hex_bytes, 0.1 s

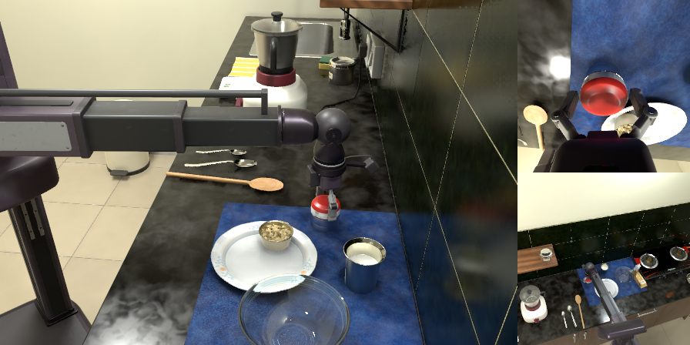R 142 629 862, 1 100 0, 20 0 -98, 70. Camera 1523, 0 53 85, 100 0 0

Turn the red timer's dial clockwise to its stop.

8027FF7F9803800657000
